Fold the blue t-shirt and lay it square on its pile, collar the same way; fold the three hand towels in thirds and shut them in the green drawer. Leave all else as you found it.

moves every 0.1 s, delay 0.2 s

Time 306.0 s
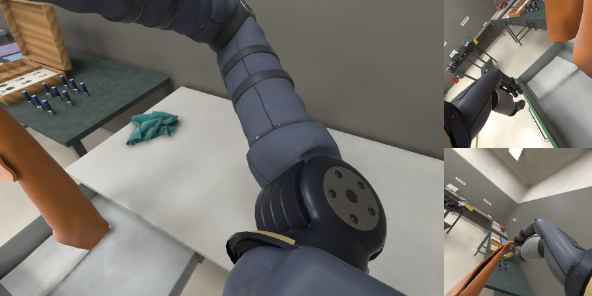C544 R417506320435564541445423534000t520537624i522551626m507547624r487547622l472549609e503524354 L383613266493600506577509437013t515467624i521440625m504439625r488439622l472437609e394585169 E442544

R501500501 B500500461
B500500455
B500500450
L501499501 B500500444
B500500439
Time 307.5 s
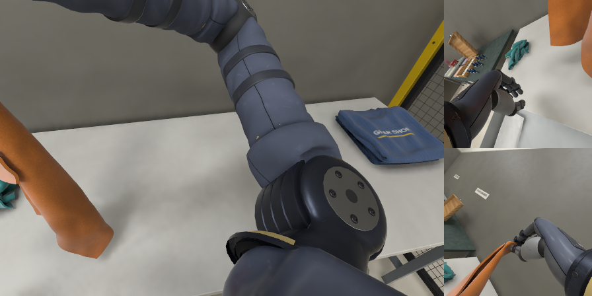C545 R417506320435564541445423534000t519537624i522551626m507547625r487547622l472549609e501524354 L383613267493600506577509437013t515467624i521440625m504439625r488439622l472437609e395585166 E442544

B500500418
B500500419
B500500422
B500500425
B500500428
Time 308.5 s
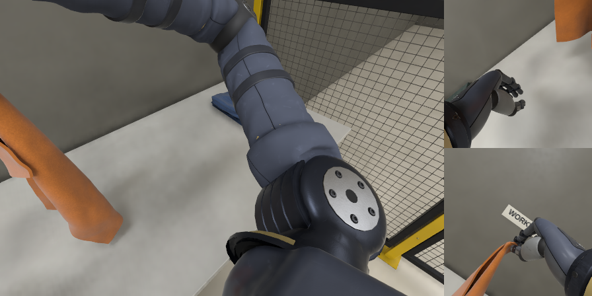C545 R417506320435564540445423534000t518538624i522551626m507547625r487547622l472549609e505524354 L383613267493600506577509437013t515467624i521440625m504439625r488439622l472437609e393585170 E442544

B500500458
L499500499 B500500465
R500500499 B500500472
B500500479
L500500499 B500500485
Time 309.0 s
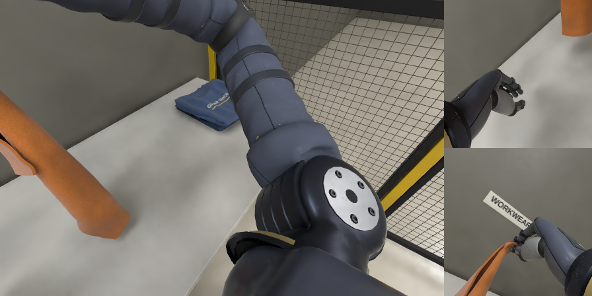C545 R417506320435564540445423534000t518538624i522551626m507547625r487547622l472549609e503524354 L383613266493600506577509437013t515467624i521440625m504439625r488439622l472437609e393585168 E442544

R499500498 L500500498 B500500492
hold
hold
R500499500
hold
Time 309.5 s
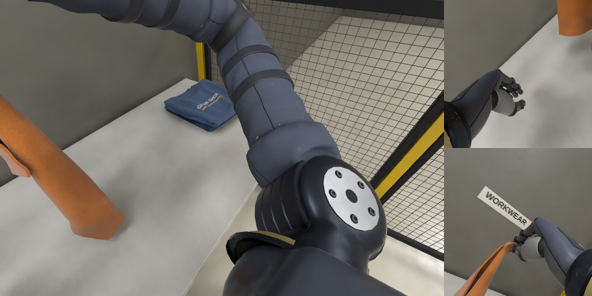C545 R417506319435564541445423534000t518538624i522551626m507547625r487547622l472549609e504524354 L383613266493600506577509437013t515467624i521440625m504439625r488439622l472437609e393585169 E442544

hold
hold
hold
hold
hold
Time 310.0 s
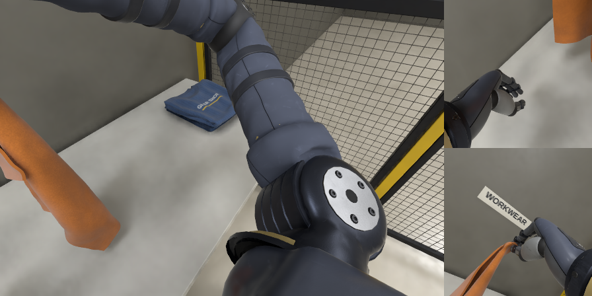C545 R417506319435564541445423534000t518538624i522551626m507547625r487547622l472549609e504524354 L383613266493600506577509437013t515467624i521440625m504439625r488439622l472437609e393585169 E442544

E506498
E526495
E558489
E592483
E619477
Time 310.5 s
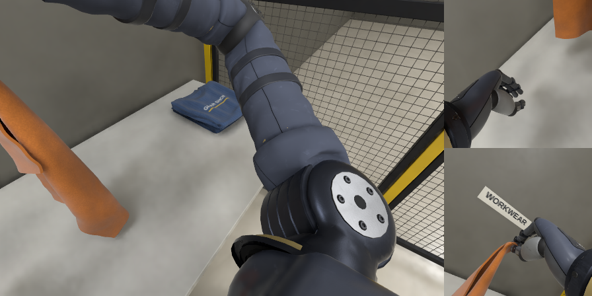C544 R422506324438564544447423537000t518538624i522551626m507547625r487547622l472549609e511525353 L385613273494600506573509432013t515467624i521440625m504439625r488439622l472437609e390586176 E445543

E635474
E637474
E625476
E600481
E565488
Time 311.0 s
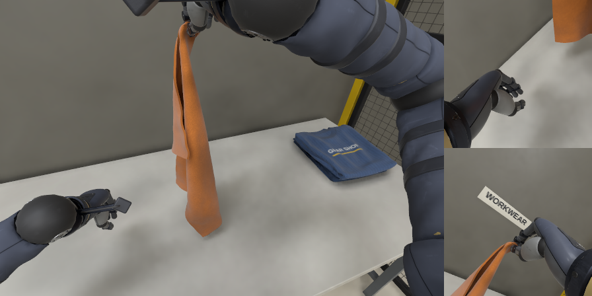C537 R497509351478564573481423562000t518538624i522551626m507547625r487547622l472549609e586527319 L436616333499600509517509402013t515467624i521440625m504439625r488439622l472437609e381588253 E483536

hold
hold
hold
hold
hold
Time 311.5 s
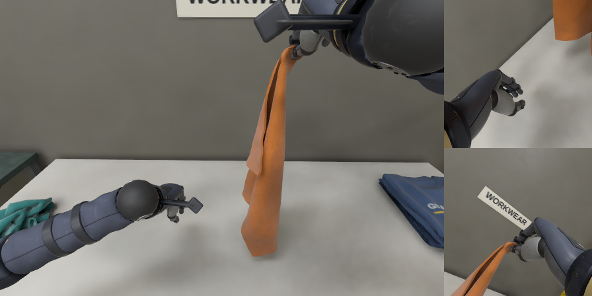C534 R533510346500564577500423564000t518538624i522551626m507547625r487547622l472549609e609529291 L470617346501600509488509401013t515467624i521440625m504439625r488439622l472437609e393590286 E500533

hold
hold
hold
hold
hold
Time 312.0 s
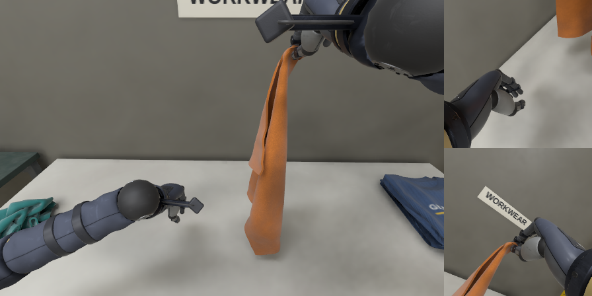C534 R533510346500564577500423564000t518538624i522551626m507547625r487547622l472549609e609529290 L470617346501600509487509401013t515467624i521440625m504439625r488439622l472437609e393590286 E500533

hold
hold
hold
hold
hold
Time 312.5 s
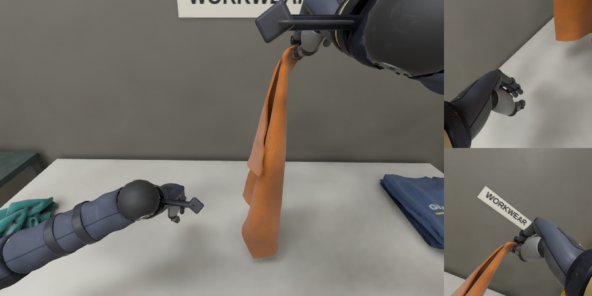C534 R533510346500564577500423564000t518538624i522551626m507547625r487547622l472549609e609529290 L470617346501600509487509401013t515467624i521440625m504439625r488439622l472437609e393590286 E500533

hold
hold
hold
hold
hold
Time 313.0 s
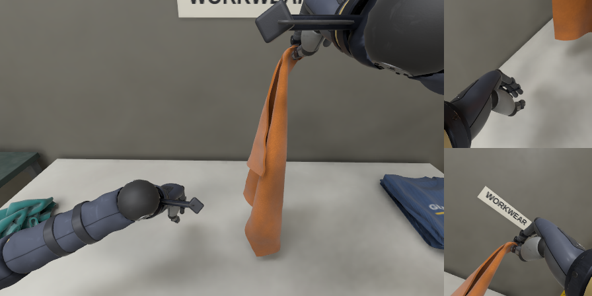C534 R533510346500564577500423564000t518538624i522551626m507547625r487547622l472549609e609529290 L470617346501600509487509401013t515467624i521440625m504439625r488439622l472437609e393590286 E500533

hold
hold
hold
hold
hold
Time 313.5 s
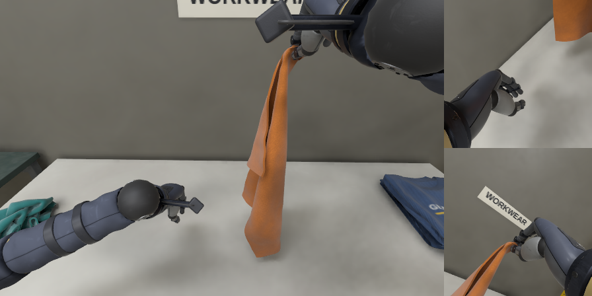C534 R533510346500564577500423564000t518538624i522551626m507547625r487547622l472549609e609529290 L470617346501600509487509401013t515467624i521440625m504439625r488439622l472437609e393590286 E500533

hold
hold
hold
hold
hold
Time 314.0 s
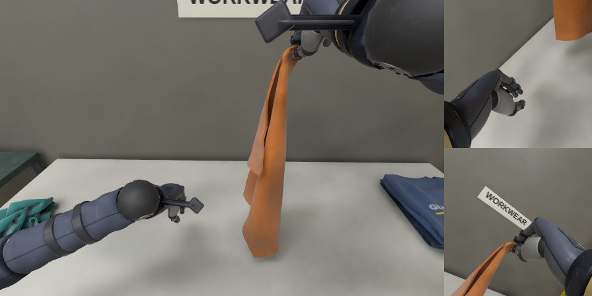C534 R533510346500564577500423564000t518538624i522551626m507547625r487547622l472549609e609529290 L470617346501600509487509401013t515467624i521440625m504439625r488439622l472437609e393590286 E500533

hold
hold
hold
R498500502500501500500 L501497500502498497500t500502500i500498500m500498500r500498500l500498500
R496500504500502500500 L501493500504495494500t500510500i500489500m500489500r500490500l500489500
R493499506500503500500 L501490499506493492500t500517500i500483500m500483500r500487500l500487501
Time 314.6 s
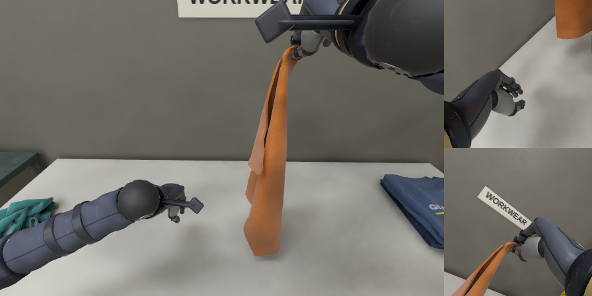C534 R533510346500564577500423564000t518538624i522551626m507547625r487547622l472549609e608529291 L470617347502600509488509401013t515467624i521439625m504439625r488439622l472437609e393590286 E500533

R491499508500504500500 L502488499507492490500l500487500
R491499508500504500500 L503488500507491488500r500491500l500492500
R492500508500505500500 L503488500508491488500t500503500
R492499509501505500500 L503488500508491489500
R492499509501504500500 L503488500508491489500
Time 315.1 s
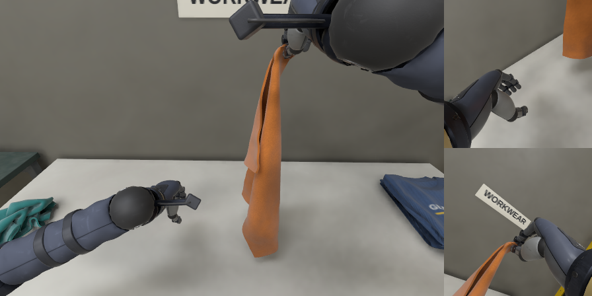C534 R529510350505565576504424564000t518538624i522551626m507547625r487547622l472549609e601526295 L472611347518596522505522403046t515484624i521422625m504422625r488424622l472421609e392594282 E500533

R491500509500504500500 L504488500508491489500
R492500508500504500500 L504488499507491489500
R492499508500504500500 L504488499507491488500
R492499508500504500500 L504488500508491488500e506509497
R491499509500504500500 L504488500508491489500
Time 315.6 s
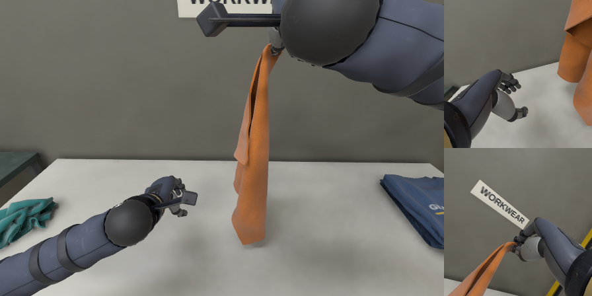C534 R525510355511564576509423564000t518538624i522551626m507547625r487547622l472549609e595524298 L474604348530587539525532409047t515484624i521422625m504422625r488421622l472420609e394598280 E500533

R491499509500504500500 L504488499508491489500
R492500509500504500500 L504488499508491489500
R492500508501505500500 L504489500507491489500
R492499508501505500500 L504489500507491489500
R491499508500504500500 L504489500508491489500
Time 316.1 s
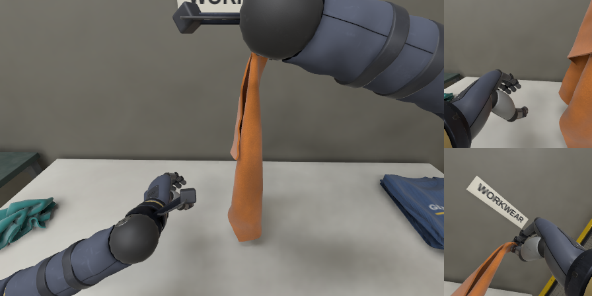C534 R521510360516565574514424563000t518538624i522551626m507547625r487547622l472549609e587523301 L476597348540572557548537420047t515484624i521422625m504422625r488421622l472420609e398605279 E500533

R492499509500504500500e486495502 L505489500508491488500
R492499509500504500500e486495502 L505489500508490488500
R492499508500504500500e485497503 L505489500508490489500
R492500508500504500500e484498503 L505489500508491489500
R491500509501504500500e484498502 L505489500508491489500e519508504
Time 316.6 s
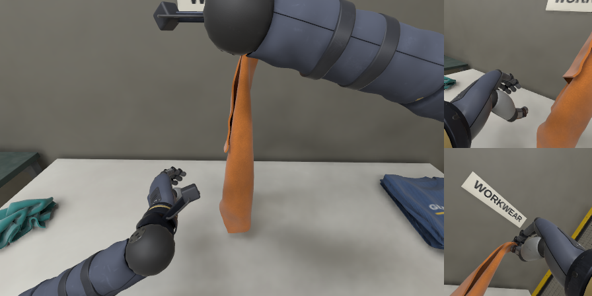C534 R517510365523564573519423562000t518538624i522551626m507547625r487547622l472549609e578520303 L479590349542553573569534436047t515484624i521422625m504422625r488421622l472420609e407612279 E500533

R491500509501504500500 L505489500508491489500
R492499508500504500500 L505488500508491489500
R492499508500504500500 L506489500507491489500
R492499509500504500500 L506489500507491488500
R492500509500504500500 L506489501508491488500
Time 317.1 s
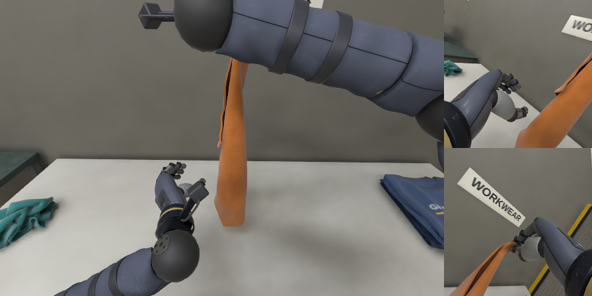C534 R512510369528564571524423560000t518538624i522551626m507547625r487547622l472549609e569519305 L481583349537533587585526454047t515484624i521422625m504422625r488421622l472420609e419617280 E500533

R491500509500504500500 L505488501508491489500
R491499509501504500500 L506488500508491489500e523500506
R492499508501504500500 L506488500508491489500
R492499508500504500500 L506489501507491489500
R494499506500503500500 L505492501506493491500
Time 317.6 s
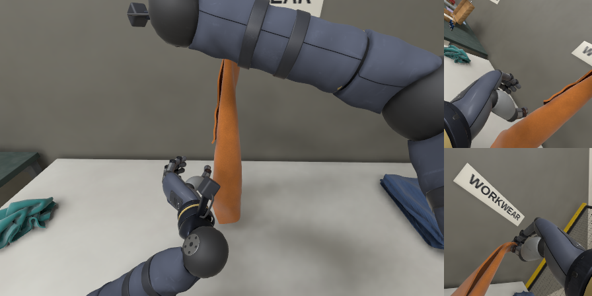C534 R508509375534564569528423558000t518538624i522551626m507547625r487547622l472549609e560519305 L484576350526512596595512472047t515484624i521422625m504422625r488421622l472420609e432619282 E500533

R496499504500502500500 L503494501504495494500
R498500502 L501496500502498497500
R499500500
hold
hold
